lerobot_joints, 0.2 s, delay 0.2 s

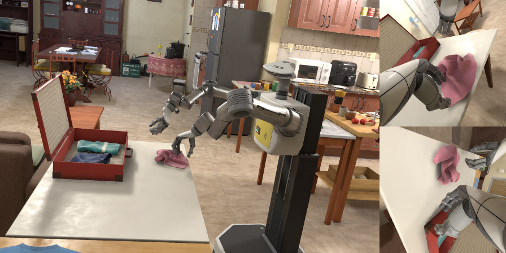R joints 60 76 -65 119 67 -39 -56, 691 -274 111, 77 -13 -62, -12 93 -35, 44, tips 14 21 134, 25 81 135, 7 81 135, -11 81 131. L joints 103 50 -116 129 35 -42 93, 553 15 78, 0 0 -100, -79 61 0, 44, tips 14 -21 134, 25 -81 135, 7 -81 135, -11 -81 131. Torso joints 603. Base. Camera 942 1751 762, -22 -93 -29, -97 19 11
{"right_j1.pos": 60.5, "right_j2.pos": 75.7, "right_j3.pos": -65.5, "right_j4.pos": 118.7, "right_j5.pos": 67.4, "right_j6.pos": -38.9, "right_j7.pos": -56.4, "right_grip.pos": 42, "right_thumb_x.pos": 13.7, "right_thumb_y.pos": 21.0, "right_thumb_z.pos": 133.9, "right_index_x.pos": 25.0, "right_index_y.pos": 81.0, "right_index_z.pos": 135.3, "right_middle_x.pos": 6.9, "right_middle_y.pos": 80.6, "right_middle_z.pos": 135.3, "right_ring_x.pos": -11.1, "right_ring_y.pos": 81.0, "right_ring_z.pos": 131.2, "left_j1.pos": 103.0, "left_j2.pos": 50.1, "left_j3.pos": -115.5, "left_j4.pos": 128.7, "left_j5.pos": 35.3, "left_j6.pos": -41.5, "left_j7.pos": 92.9, "left_grip.pos": 42, "left_thumb_x.pos": 13.7, "left_thumb_y.pos": -20.8, "left_thumb_z.pos": 133.9, "left_index_x.pos": 24.8, "left_index_y.pos": -81.0, "left_index_z.pos": 135.4, "left_middle_x.pos": 6.5, "left_middle_y.pos": -80.6, "left_middle_z.pos": 135.2, "left_ring_x.pos": -11.4, "left_ring_y.pos": -81.5, "left_ring_z.pos": 131.3, "t1.pos": 603.1, "forward.pos": 0.0, "left.pos": 0.0, "turn_left.pos": 0.0}

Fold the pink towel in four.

{"right_j1.pos": 62.1, "right_j2.pos": 70.9, "right_j3.pos": -60.4, "right_j4.pos": 117.6, "right_j5.pos": 92.6, "right_j6.pos": -52.7, "right_j7.pos": -45.8, "right_grip.pos": 42, "right_thumb_x.pos": 14.0, "right_thumb_y.pos": 20.8, "right_thumb_z.pos": 133.9, "right_index_x.pos": 25.0, "right_index_y.pos": 81.0, "right_index_z.pos": 135.3, "right_middle_x.pos": 6.8, "right_middle_y.pos": 80.0, "right_middle_z.pos": 135.2, "right_ring_x.pos": -11.1, "right_ring_y.pos": 81.6, "right_ring_z.pos": 131.2, "left_j1.pos": 102.7, "left_j2.pos": 50.0, "left_j3.pos": -115.5, "left_j4.pos": 128.6, "left_j5.pos": 34.9, "left_j6.pos": -41.6, "left_j7.pos": 93.0, "left_grip.pos": 42, "left_thumb_x.pos": 13.9, "left_thumb_y.pos": -20.2, "left_thumb_z.pos": 134.0, "left_index_x.pos": 24.8, "left_index_y.pos": -81.0, "left_index_z.pos": 135.4, "left_middle_x.pos": 6.5, "left_middle_y.pos": -79.8, "left_middle_z.pos": 135.2, "left_ring_x.pos": -11.3, "left_ring_y.pos": -82.0, "left_ring_z.pos": 131.3, "t1.pos": 605.7, "forward.pos": 0.0, "left.pos": 0.0, "turn_left.pos": 0.0}
